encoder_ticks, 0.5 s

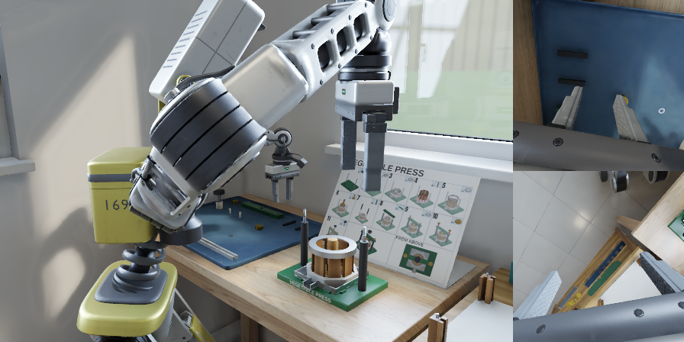R joints 147 62 -108 104 -55 115 -134, 330 -301 404, 0 0 -100, 0 100 0, 110. L joints 95 101 -98 101 -91 87 -58, 302 535 120, 1 -1 -100, -85 -53 0, 44. Torso joints 348. Base. Camera 173 -864 535, 3 97 -22, 100 -3 -2
3719,2749,824,3233,1421,3357,527,110,3128,3196,931,3200,1010,3033,1390,44,348,0,0,2048

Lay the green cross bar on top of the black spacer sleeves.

3717,2749,826,3234,1420,3357,528,110,3096,3202,902,2933,1043,2971,1159,44,348,0,0,2048
